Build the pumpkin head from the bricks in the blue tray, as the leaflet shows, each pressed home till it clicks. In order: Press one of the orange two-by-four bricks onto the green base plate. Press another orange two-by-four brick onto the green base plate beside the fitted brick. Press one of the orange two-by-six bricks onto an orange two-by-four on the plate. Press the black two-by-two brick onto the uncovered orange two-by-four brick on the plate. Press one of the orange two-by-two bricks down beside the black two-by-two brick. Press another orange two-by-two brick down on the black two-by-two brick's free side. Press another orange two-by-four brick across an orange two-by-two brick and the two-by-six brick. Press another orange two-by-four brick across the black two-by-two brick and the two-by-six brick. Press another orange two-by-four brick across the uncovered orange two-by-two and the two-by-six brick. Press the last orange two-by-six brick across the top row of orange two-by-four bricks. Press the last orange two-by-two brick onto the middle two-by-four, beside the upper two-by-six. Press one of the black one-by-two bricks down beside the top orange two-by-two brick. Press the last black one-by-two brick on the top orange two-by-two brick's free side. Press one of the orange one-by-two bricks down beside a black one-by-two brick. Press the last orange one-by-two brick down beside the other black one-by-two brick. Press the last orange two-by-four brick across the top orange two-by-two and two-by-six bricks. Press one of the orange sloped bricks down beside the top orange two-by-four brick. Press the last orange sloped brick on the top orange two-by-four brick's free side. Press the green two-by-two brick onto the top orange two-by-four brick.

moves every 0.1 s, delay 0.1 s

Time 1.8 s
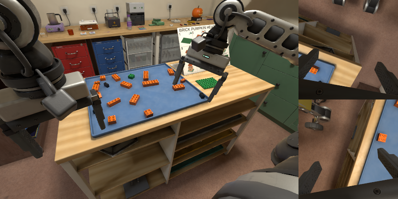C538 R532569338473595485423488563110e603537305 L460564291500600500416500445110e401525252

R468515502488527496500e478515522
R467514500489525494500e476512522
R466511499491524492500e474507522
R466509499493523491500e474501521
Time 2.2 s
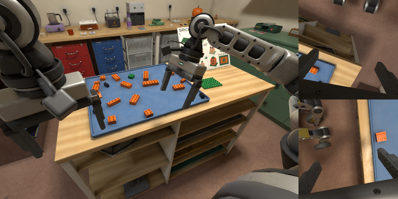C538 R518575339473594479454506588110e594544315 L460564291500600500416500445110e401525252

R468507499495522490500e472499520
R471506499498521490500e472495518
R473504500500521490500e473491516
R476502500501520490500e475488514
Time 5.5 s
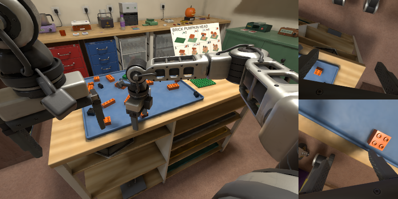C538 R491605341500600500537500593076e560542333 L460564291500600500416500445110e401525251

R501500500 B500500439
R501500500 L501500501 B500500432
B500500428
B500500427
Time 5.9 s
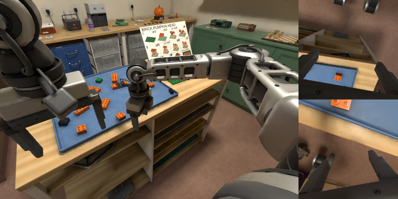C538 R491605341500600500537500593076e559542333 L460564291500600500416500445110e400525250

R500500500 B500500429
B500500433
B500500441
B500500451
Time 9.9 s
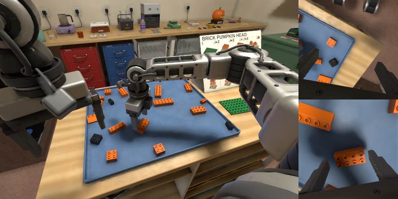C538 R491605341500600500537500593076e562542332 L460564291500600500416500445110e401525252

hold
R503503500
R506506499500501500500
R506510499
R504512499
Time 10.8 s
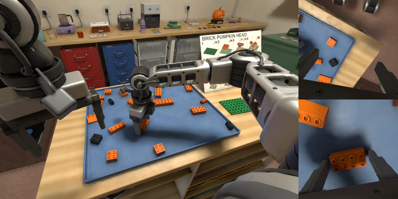C538 R493611340500600500537500593076e563544331 L460564291500600500416500445110e401525252

hold
R500500500500500500460
R500500500500500500460
R500500500500500500460
R500500500500500500490
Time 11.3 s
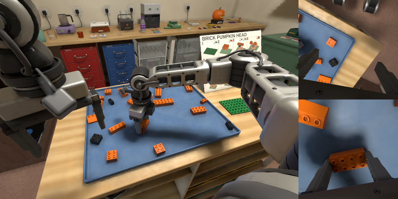C538 R493612340500600500537500593063e563545331 L460564291500600500416500445110e401525252

R501498500500500500490
R501492500500500500490
R502484501500501500500
R511482503500503500500
R523483506500505500500
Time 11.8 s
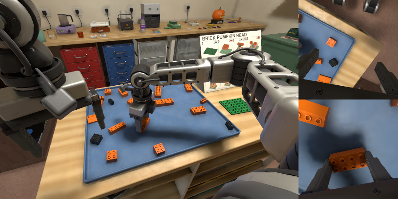C538 R493608340500600500538500593063e564543331 L460564291500600500416500445110e401525252

R536488510500509500500
R546493512500511500500
R551496513499512500500
R551498513499512500500
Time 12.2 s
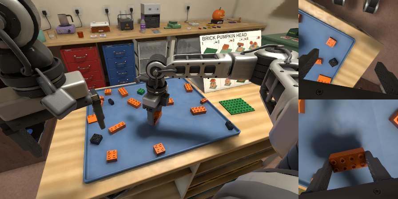C538 R508603344500600500549500587063e578541326 L460564291500600500416500445110e401525252

R551499513500512499500
R551499513500512499500
R551498513500513500500
R551498514500513500500
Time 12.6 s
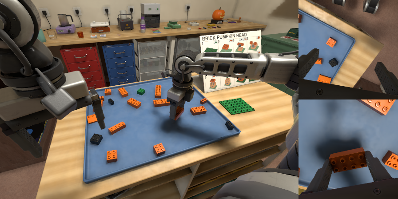C538 R531602350500600500564500577063e593539315 L460564291500600500416500445110e401525252

R551499514500512499500
R551499514500512499500
R551498513500512500500
R551498513500512500500
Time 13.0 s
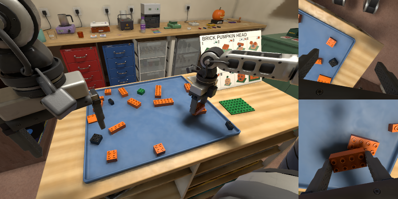C538 R553601356500600499578500563063e603537305 L460564291500600500416500445110e401525252

R551499514501512500500
R551499514501512500500
R551498513500512499500
R550498513500513499500e504502495
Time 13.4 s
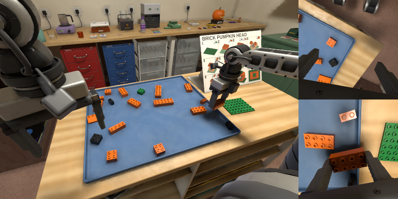C538 R576600362499600500588501548063e608536298 L460564291500600500416500445110e401525252

R550499513500513500500e502503498
R550500513500512500500
R545503512500510499500
R535506510500508499500
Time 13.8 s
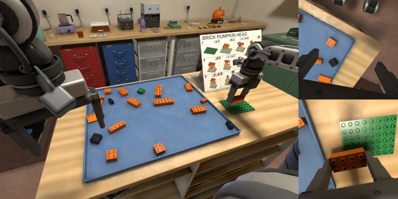C538 R598599367499600500595501530063e609535297 L460563291500600500416500445110e401525252

R521510506500505499500
R508511502
R502508501
hold
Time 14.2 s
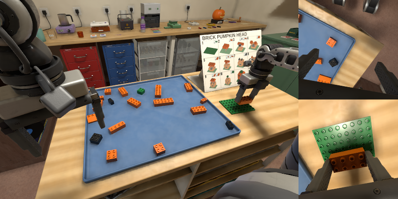C538 R608603370500600500598500522063e607536299 L460563291500600500416500445110e401525252

hold
hold
R498496503501501500500
R496493506
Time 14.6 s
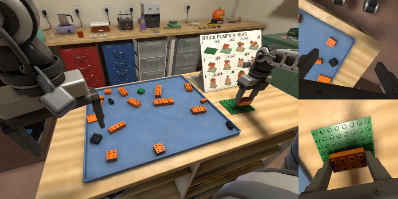C538 R609604370500600500598500522063e607536300 L460563291500600500416500445110e401525252

R495497509
R496504509
R497510506
R499512502
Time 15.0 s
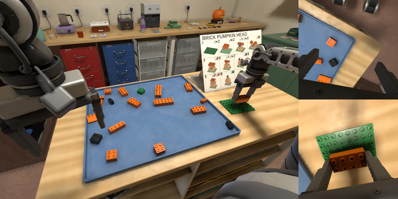C538 R607604374500600500598500521063e605537302 L460563291500600500416500445110e401525252

R500508501
R501503500
hold
hold
R500493498
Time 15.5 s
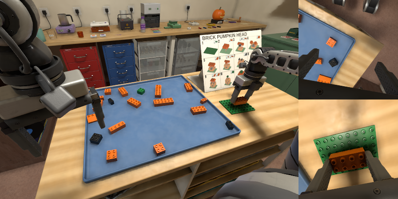C538 R607606374500600500598500521063e604537303 L460563291500600500416500445110e401525252

R501487496
R502490492
R502498489500499501500
R502507492
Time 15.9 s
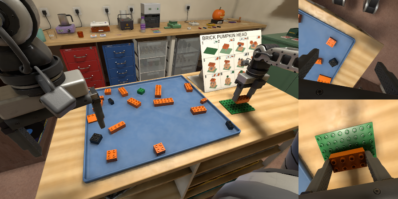C538 R607603372500600500598500521063e606536301 L460563291500600500416500445110e401525252

R501513497
R501510499
hold
R500500500
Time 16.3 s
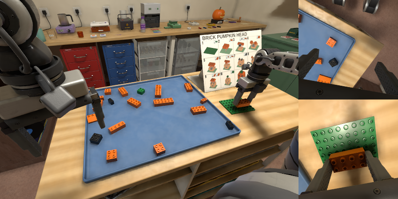C538 R608607370499600500598501522063e607536299 L460563291500600500416500445110e401525252

hold
R500501500
R500503500499500499500
R499506501498500499500
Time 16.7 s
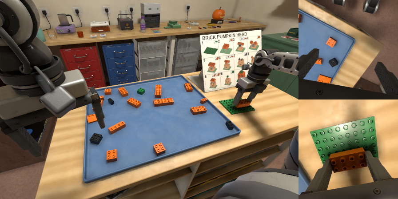C538 R608607370499600500598500522063e607536300 L460563291500600500416500445110e401525252

R499507501498500499500
R500506500
R501505500
R500505500
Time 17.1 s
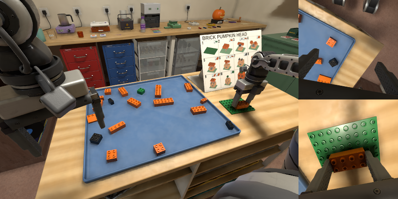C538 R608610370501600498598500522063e606537301 L460563291500600500416500445110e401525252

R500508499
R500513498
R500517497
R500518496
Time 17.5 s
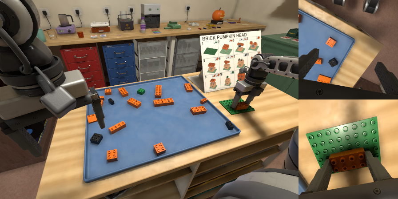C538 R608611371500600500598500522063e606537302 L460563291500600500416500445110e402525253

R500518496
R500517496
R500510498
R500504499
R500502500
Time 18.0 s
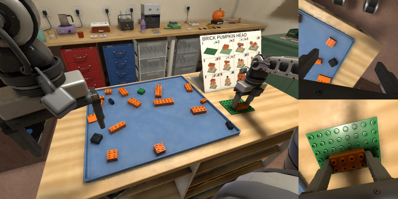C538 R608611371500600500598500522063e606537302 L460563291500600500416500445110e402525253

hold
hold
hold
R500501500500500500500
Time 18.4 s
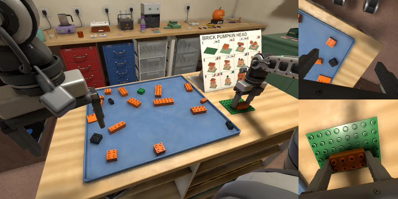C538 R608611371501600499598500522063e606537302 L460563291500600500416500445110e401525253

hold
hold
hold
R500500500500500500513
hold
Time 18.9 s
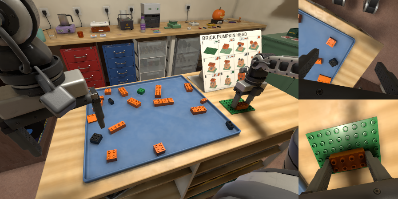C538 R608611371500600500598500522063e606537301 L460563291500600500416500445110e401525252

hold
R500494500499500500500
R500487499
R495483499
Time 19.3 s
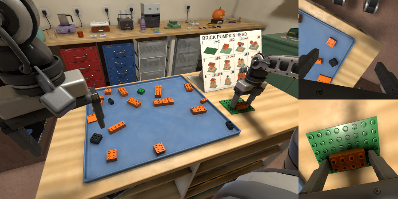C538 R608610371500600499598500522076e606537301 L460563291500600500416500445110e401525252

R489482498
R476485497
R463489495499501500500
R455493493
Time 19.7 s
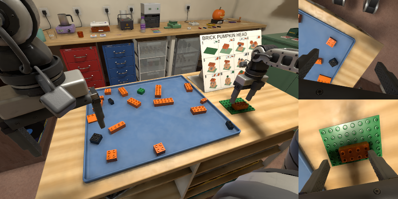C538 R602603370500600499598500522076e607536299 L460563291500600500416500445110e401525252

R452497493500501500500
R452498492
R452499492
R451499493500501501500
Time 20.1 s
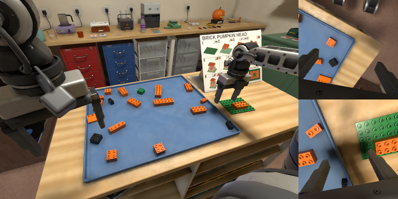C538 R582600367501600499598499521076e607536300 L460563291500600500416500445110e401525252

R452500493
R458502493
R467506494
R480509497
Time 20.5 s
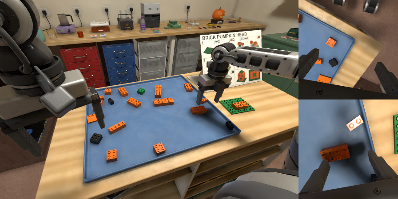C538 R562600363500600499598500520076e603537306 L460563291500600500416500445110e401525252

R491511499
R498508500
hold
hold
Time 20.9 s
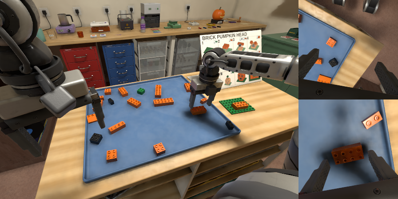C538 R556604363500600499598500520076e601539308 L460563291500600500416500445110e401525252

R500503500501499500500
R500507500502499500500
R500510500
R500512500500499500500
